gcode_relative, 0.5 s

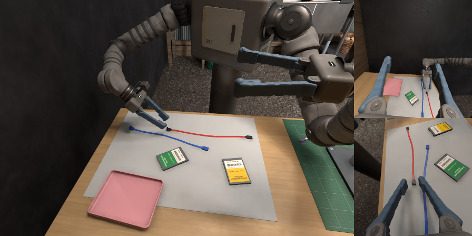R 432 -37 50, -37 60 -71, 85 52 0, 34. L 496 277 396, 42 -91 0, -91 -42 0, 124. Camera 834 414 573, -56 -52 -65, -65 76 -4

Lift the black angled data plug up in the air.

T1 G91 G1 X-2.9 Y3.8 Z-11.9 A0.0 B0.0 C0.0 S27.2
